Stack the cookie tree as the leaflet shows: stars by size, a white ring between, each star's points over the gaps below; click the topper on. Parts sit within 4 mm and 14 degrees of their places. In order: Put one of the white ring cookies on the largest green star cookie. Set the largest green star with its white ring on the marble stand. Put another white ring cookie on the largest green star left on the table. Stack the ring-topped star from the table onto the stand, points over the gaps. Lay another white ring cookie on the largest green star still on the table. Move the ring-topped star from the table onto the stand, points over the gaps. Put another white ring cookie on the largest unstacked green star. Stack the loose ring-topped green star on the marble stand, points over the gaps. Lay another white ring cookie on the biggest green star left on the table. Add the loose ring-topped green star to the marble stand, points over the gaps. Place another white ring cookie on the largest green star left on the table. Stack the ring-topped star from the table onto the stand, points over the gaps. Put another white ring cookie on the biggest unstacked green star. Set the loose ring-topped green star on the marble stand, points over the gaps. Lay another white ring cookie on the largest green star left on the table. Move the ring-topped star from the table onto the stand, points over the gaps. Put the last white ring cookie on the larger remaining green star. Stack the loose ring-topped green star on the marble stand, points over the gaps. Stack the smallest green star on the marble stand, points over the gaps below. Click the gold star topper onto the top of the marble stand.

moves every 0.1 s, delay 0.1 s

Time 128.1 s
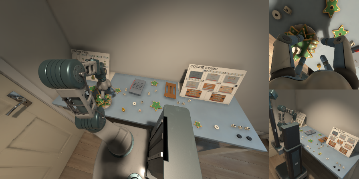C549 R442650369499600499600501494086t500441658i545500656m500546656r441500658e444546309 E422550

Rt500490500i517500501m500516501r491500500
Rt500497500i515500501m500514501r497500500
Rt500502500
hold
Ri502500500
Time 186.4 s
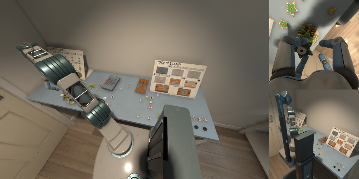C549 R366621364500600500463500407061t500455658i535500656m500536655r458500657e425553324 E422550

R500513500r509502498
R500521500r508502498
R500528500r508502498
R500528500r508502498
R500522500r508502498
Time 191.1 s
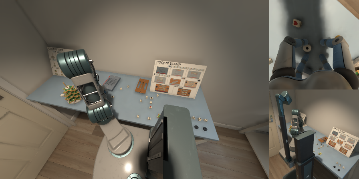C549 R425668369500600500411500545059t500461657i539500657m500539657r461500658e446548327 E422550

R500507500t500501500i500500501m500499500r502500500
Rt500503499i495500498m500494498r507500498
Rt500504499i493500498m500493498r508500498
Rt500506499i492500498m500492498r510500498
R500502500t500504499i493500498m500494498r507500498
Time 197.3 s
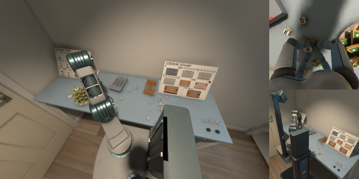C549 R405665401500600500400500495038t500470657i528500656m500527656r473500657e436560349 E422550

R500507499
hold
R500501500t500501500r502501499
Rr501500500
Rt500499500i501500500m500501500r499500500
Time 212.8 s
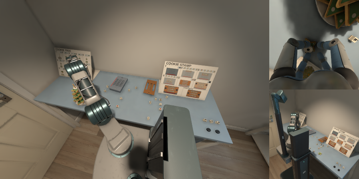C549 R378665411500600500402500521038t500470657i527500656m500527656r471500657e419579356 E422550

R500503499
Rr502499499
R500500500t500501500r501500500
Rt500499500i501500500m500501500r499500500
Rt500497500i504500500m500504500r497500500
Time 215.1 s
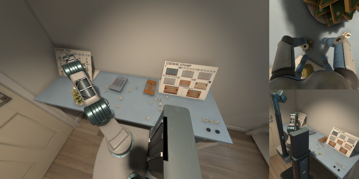C549 R375662410500600500404500528071t500455657i545500657m500545657r455500658e417578354 E422550

R500500500
hold
R500502501
R501508501
R500514501
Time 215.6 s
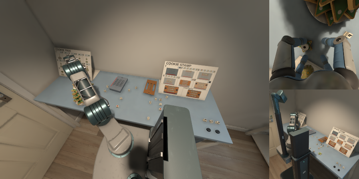C549 R375664410500600500404500529071t500455657i545500657m500545657r455500658e417579354 E422550

R500515501
R500511500t500504500i496500500m500496500r504500500
R500507500500500501500t500503499i495500499m500495499r506500499
R500505500t500503500i496500500m500497500r503500500
R501503500499500501500t500503499i496500499m500496499r504500499
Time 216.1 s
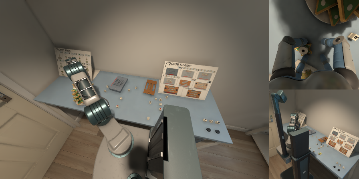C549 R375669410499600500404499529065t500458657i542500657m500542657r459500657e417581355 E422550

Rt500504500i494500499m500494499r506500499
Ri494500499r507500499
R500502499t500504500i495500499m500495499
R499502499500500500500t500504499i496500499m500496499r505500499
Rt500504499i497500499
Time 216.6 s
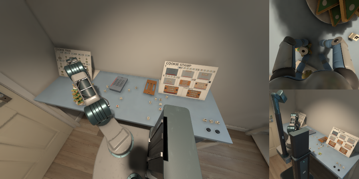C549 R375669410499600499404499529055t500461657i535500656m500535656r464500657e417581356 E422550

Rt500504499i497500500m500497500r505500499
hold
hold
Rt500504500
hold
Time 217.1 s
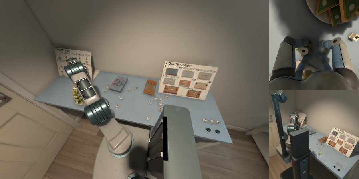C549 R375669410499600500404499529051t500462657i532500656m500532656r464500657e417581356 E422550

R499500499500500500500
R499497499500500499500t500505499i499500500m500499500r506500499
R499489499
R500480499
R501468497
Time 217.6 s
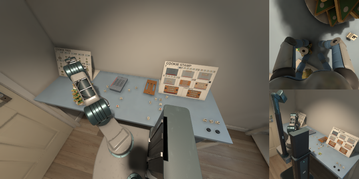C549 R375665410500600500404500529049t500463657i531500656m500531656r464500657e417579355 E422550

R500459493500499500500
R500453490500498500500
R500451488500497500500
R500451487500496500500
R499452486500496500500
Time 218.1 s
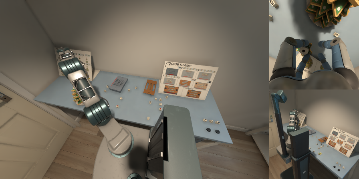C549 R375640405500600500403499525049t500463657i531500656m500531656r464500657e420569348 E422550

R499452484500496499500
R499453482499496499500
R500454480499495500500
R500456477499495500500
R500463470500496500500
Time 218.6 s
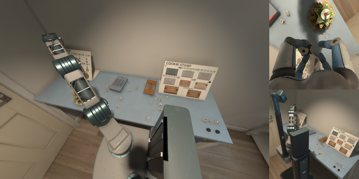C549 R375614394500600500401500517049t500463657i531500656m500531656r464500657e422562341 E422550

R499473463500496500500
R500485456499496499500
R500497452499496499500
R500509454500496500500
R500516460500497500500
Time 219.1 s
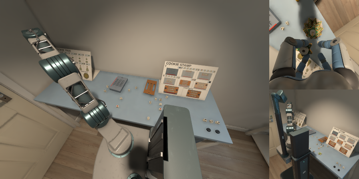C549 R375608371500600500400499509049t500463657i531500656m500531656r464500657e429551322 E422550

R500519475
R500519489499499499500
R501512497
R500504500
Ri499500500m500499500r507501498
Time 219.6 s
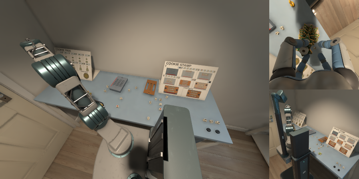C549 R375616364500600500400500508049t500463657i531500656m500531656r464500657e430549318 E422550

hold
hold
hold
R501503500
R502506501500499500500
R501506501
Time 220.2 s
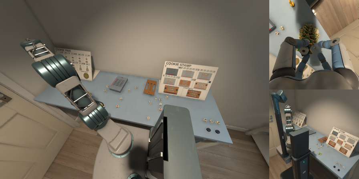C549 R376616364500600500400500508048t500463657i530500656m500530656r465500657e430549318 E422550

R500506500
R500505500
R500504500
R500504500r507501498
R500505500r507501498
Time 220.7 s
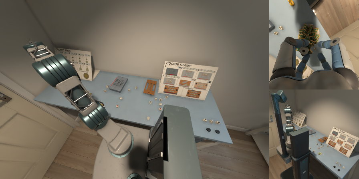C549 R376620364500600500400500507048t500463657i530500656m500530656r465500657e430550318 E422550

R500505500r507501498
R501506500r507501498
R500509500r507501498
R500512500r507501498
R500513500r507501498
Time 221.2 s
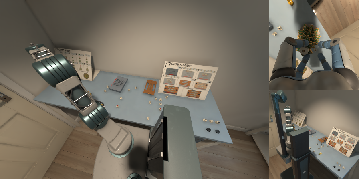C549 R376624364500600500400500507048t500463657i530500656m500530656r465500657e430550318 E422550

R500512500t500503500r505501499
R500507500t500501500r502500500
Rt500499500i501500500m500501500r499500500
Rt500497500i504500500m500504500r497500500
R500500500t500495499i506500500m500506500r495500499
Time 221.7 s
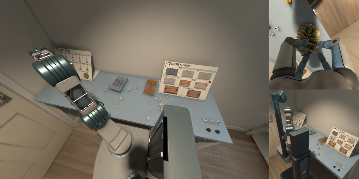C549 R376628364500600500400500507050t500462657i531500656m500531656r463500658e430550318 E422550

Rt500493500i510500501m500510501r493500500
Ri509500501m500509501
Rt500498500i507500501m500507501
Rt500501500m500504501r499500500
Ri503500501
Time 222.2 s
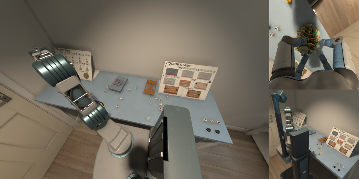C549 R376628364500600500400500507067t500455657i541500657m500541657r457500657e430550318 E422550

hold
hold
R501490500t500497500i503500500m500504500r497500500
R504480501
R515472503500504500500
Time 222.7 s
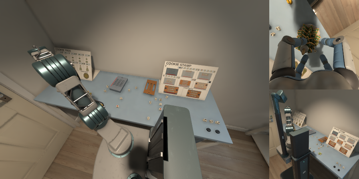C549 R377624364500600500400500507071t500455657i545500657m500545657r455500657e431549318 E422550

R527469507500509500500t500501500i499500500m500500501r501500500
R538473509500513500500t500504499i494500499m500494499r506500499
R545480509500514500500t500504500i496500500m500496500r504500500
R550487508500515500500t500502500i496500499m500496499r504500499
R553492506500516500500t500504500i494500499m500494499r506500499
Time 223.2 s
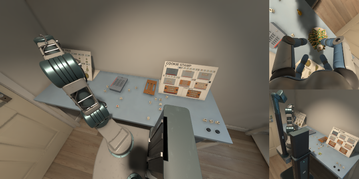C549 R398611369499600500404499530066t500458657i542500657m500542657r458500657e444546313 E422550

R553496505500516499500t500501500i498500500m500499500r502500500
R553497505499516499500t500504499i494500499m500494499r506500499
R553498505499517499500t500499501i503500501m500502501r497500501
R553498505500518499500
R553499504500518500500t500498501e518502490
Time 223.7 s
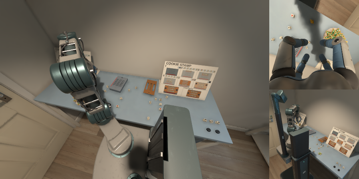C549 R427609372500600500419500558062t500459657i539500657m500540657r461500657e455546305 E422550

R553499504500518500500
R553499504499518499500
R551499503499518499500
R551500503500518499500
R551500503500518500500
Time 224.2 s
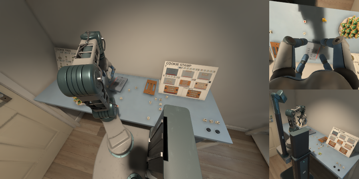C549 R456609374500600500443500582064t500458658i541500657m500541657r459500657e462547302 E422550

R550500501500518500500
R550500500500519499500
R550500499500519499500
R550501498500518500500
R549502496500518500500
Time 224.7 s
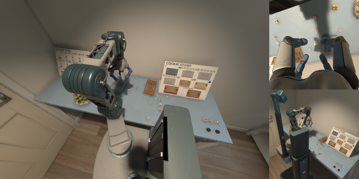C549 R483609374499600500475500597064t500458658i541500657m500541657r459500657e464547304 E422550

R549503493500518499500
R548504490500518499500
R547505488500518499500
R547508485500518500500
R546511483500518500500
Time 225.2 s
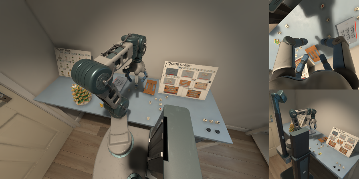C549 R510612368499600500509500600064t500458658i541500657m500541657r459500657e469547309 E422550

R545514481499519499500
R543516480499519499500
R542519479500518499500
R542522478500518499500
R541525478500518499500
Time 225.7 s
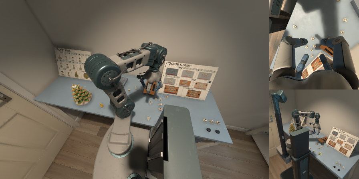C549 R534622357499600500543500590064t500458658i541500657m500541657r459500657e477546314 E422550

R540527477500518499500
R539528477500517499500
R538529477500517499500
R536530477500517500500
R536531477500516500500
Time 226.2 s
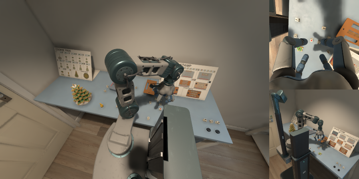C549 R555637344499600500570500571064t500458658i541500657m500541657r459500657e493546319 E422550

R536533477499516499500
R534533478499515499500
R532534480500514499500
R529534481500513499500
R522530486500509499500
